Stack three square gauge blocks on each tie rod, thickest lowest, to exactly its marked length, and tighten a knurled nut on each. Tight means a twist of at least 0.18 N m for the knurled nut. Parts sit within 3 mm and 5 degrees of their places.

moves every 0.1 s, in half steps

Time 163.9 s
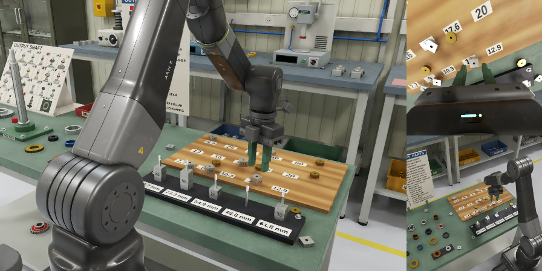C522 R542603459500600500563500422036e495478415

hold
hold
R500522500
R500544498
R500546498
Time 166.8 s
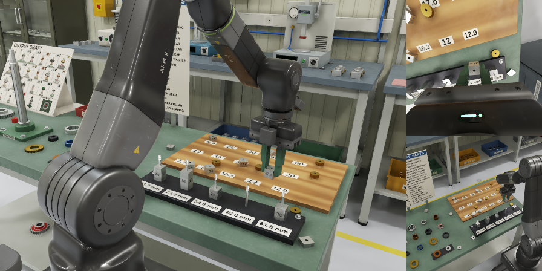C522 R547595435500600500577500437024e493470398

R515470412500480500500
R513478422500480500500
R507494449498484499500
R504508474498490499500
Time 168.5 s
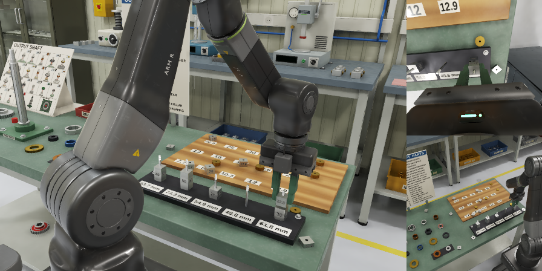C522 R550603418500600500586500449024e498471395

R498510499
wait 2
R500500498500500500515
R500500498500500500512
hold
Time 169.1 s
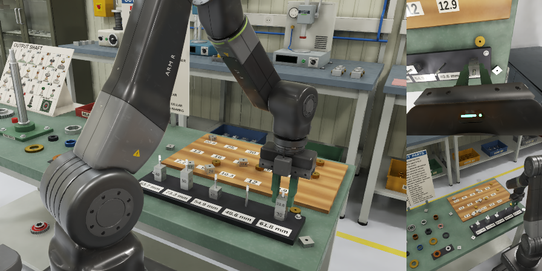C522 R550604418500600500586500449029e499471396

hold
hold
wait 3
R498468500
R493440506500502500500
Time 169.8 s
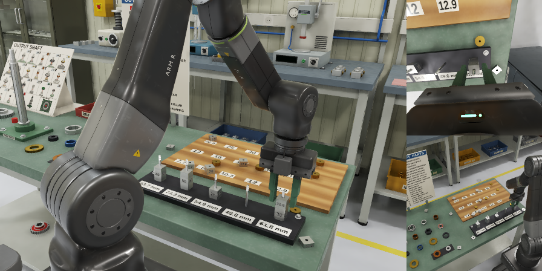C522 R550602418500600500586500449036e498470395

R475440531500512500500
R456462561500522500500
R443486583500530500500
R436502591500534500500
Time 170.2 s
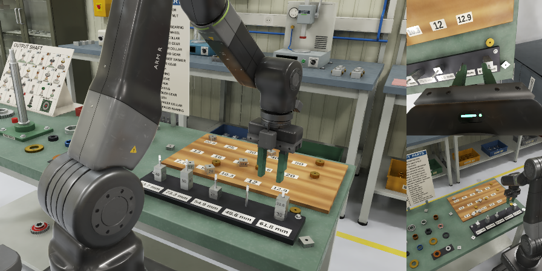C522 R542593429500600500578499437036e489468394

R435510591500534502500
R435512591502534501500
R435514591502534500500
R433512592500534500500
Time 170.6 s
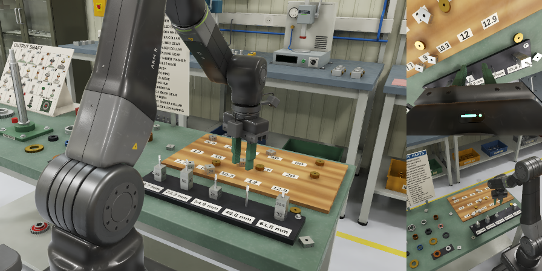C522 R529596449501600500560499420036e484470403

R435512593500534502500
R436512591502534501500
R439516586502532500500
R447520574502528500500
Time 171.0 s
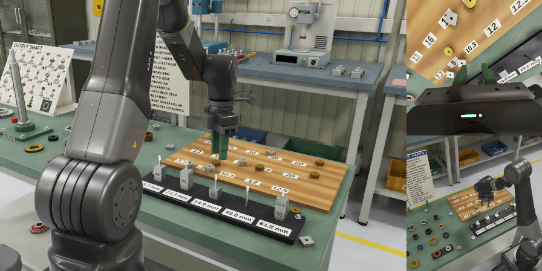C522 R515599468500600499538499408036e479474414

R468526545502518501500
R489526515
R500518500
hold
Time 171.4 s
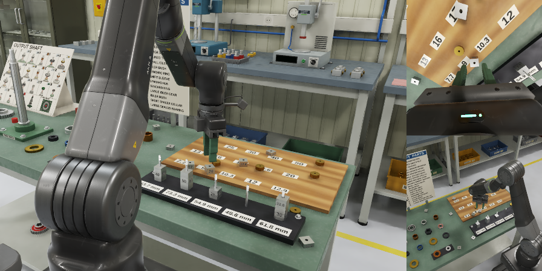C522 R511603474500600500531500405036e478477420

hold
R500498498
R500502498
R500522498
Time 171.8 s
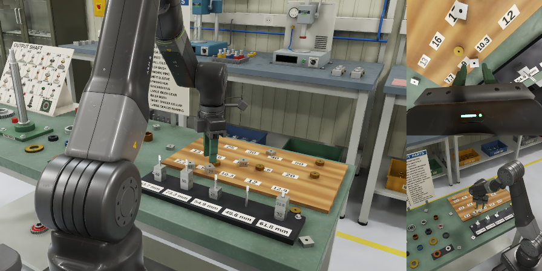C522 R511605474500600500531500405036e479477420

R500542498
R500544498
R500532498
R500518498
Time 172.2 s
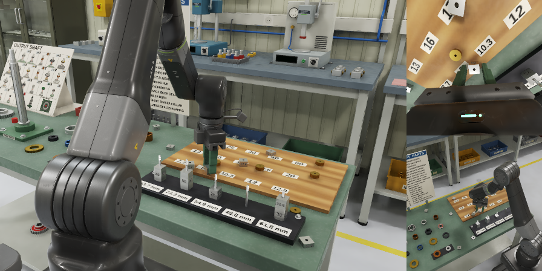C522 R511613474500600500531500405036e480481426

hold
hold
R500498498500500500465
hold
hold
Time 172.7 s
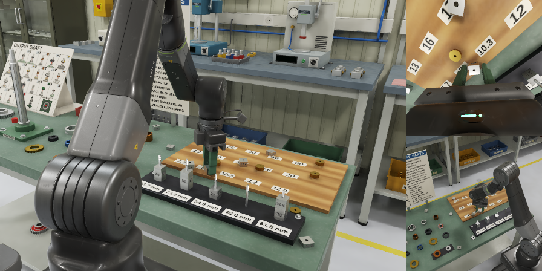C522 R511613474500600500531500405024e480481426

hold
hold
hold
R508476482500488500500
R517456463500476500500
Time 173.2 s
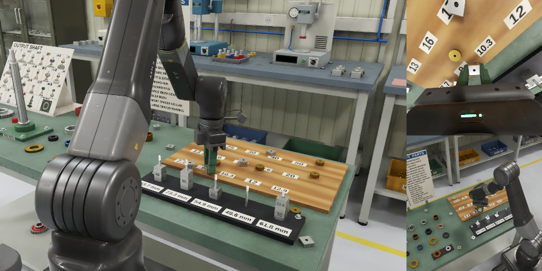C522 R511612473500600500534500406024e480480425

R529448435500470500500
R538454416500468500500
R542460405500462500500
R543462402500460498500
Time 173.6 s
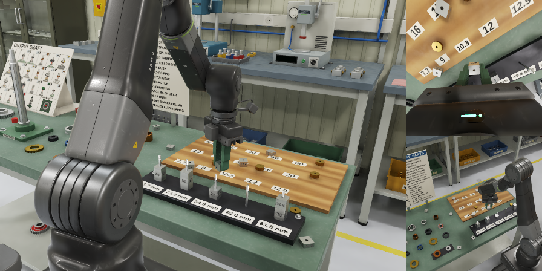C522 R519602457499600501556501417024e482472410

R543464402498460499500
R543466402498462499500
R542470407500462500500
R537478418500464500500
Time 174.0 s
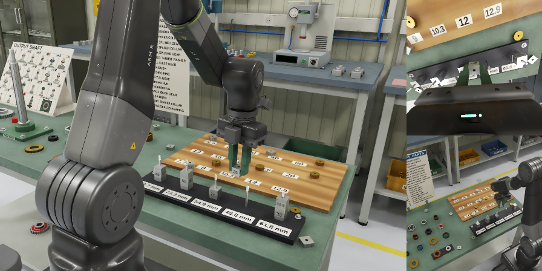C522 R528595437500600501577501437024e483467396

R525494444498472499500
R513508472498482499500
R504510491500490500500
R501504496500496500500
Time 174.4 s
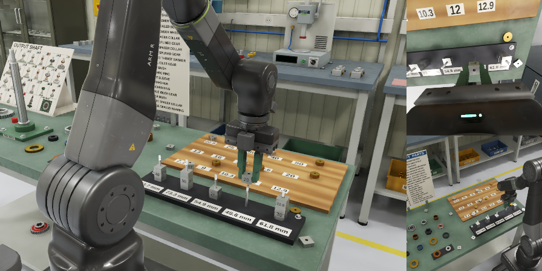C522 R532595429500600500586500449024e484466393

hold
hold
R498502500
R498508500
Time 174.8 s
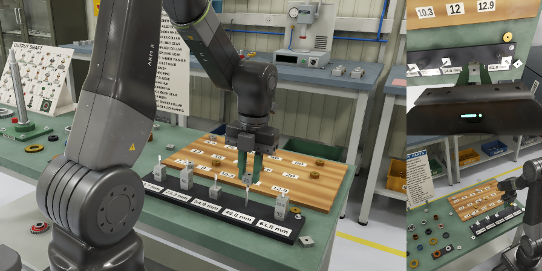C522 R532596429500600500586500450024e485466393

R498512499
R500518498
R500534500
R498550500
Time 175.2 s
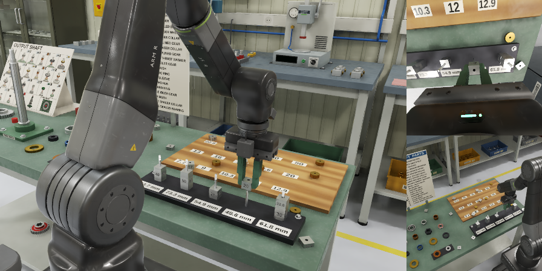C522 R532601429500600500586500449024e487468396

R498558500
R500556498
R500538498
R500516498
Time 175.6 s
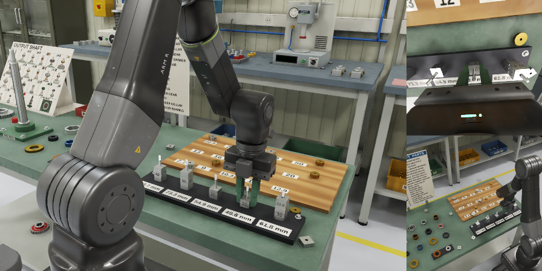C522 R532612429500600500586500449024e493473405

hold
hold
hold
R498500499500500500515
R498500499500500500512
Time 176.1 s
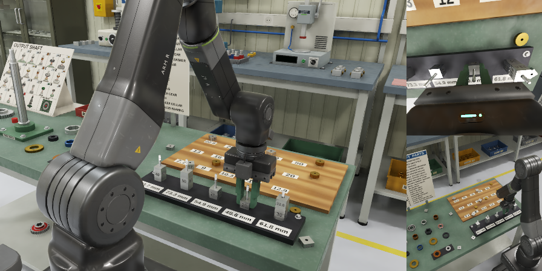C522 R532612429500600500586500449024e494473405

hold
hold
R500498500
hold
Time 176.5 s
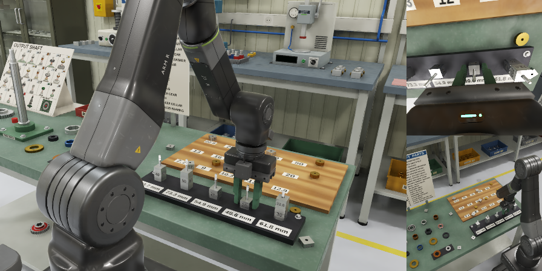C522 R532612429500600500586500449036e494473405

hold
hold
R500472498
R499442502
R500422515500496500500
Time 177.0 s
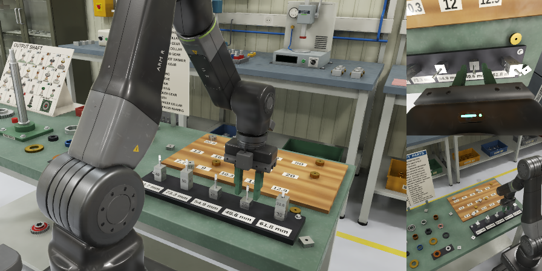C522 R532604429500600500586500450036e490470401

R503422534500492500500
R504450565500484500500
R507486591500476500500
R508506605500472500500
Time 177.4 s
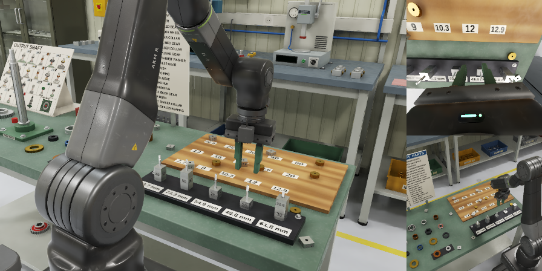C522 R533596445500600500593500462036e486469400

R509508607500472500500
R508508605500472500500
R508508605502474500500
R508508603502474500500
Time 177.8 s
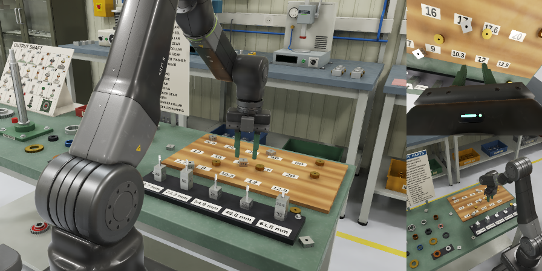C522 R535598468500600500598500481036e489476414

R507510601502474500500
R507514593500476500500
R506516579500480500500
R504522547502488500500
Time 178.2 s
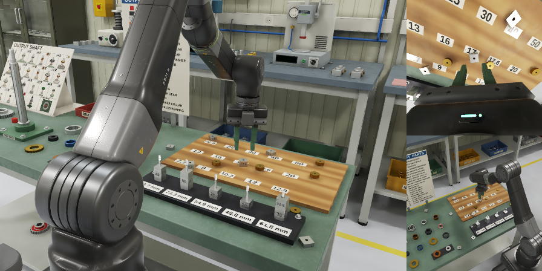C522 R536601486500600499600500498036e492485427

R502524514
R500514498
R499504496
hold
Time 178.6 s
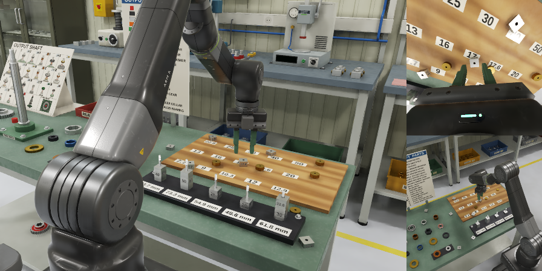C522 R536604487500600500600500498036e492488430

hold
R500522498
R501544498
R501546498
R500532500
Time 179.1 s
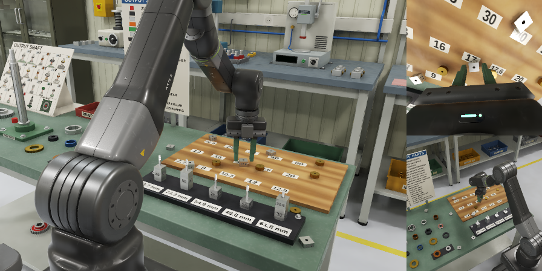C522 R537612487500600500600500498036e494491433

R498516499
hold
R500498498
R500498498500500500465
hold
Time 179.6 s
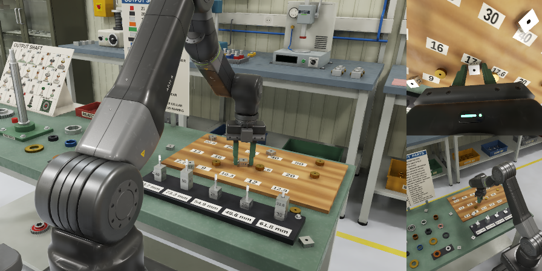C522 R537614487500600500600500498036e494492434

hold
hold
hold
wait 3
R497478482500508500500
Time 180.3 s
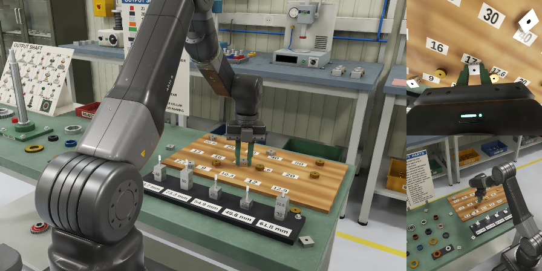C522 R537614487500600500600500498023e494492434

R496458462500514500500
R493452434500518500500
R492460413500520500500
R491466401500522500500
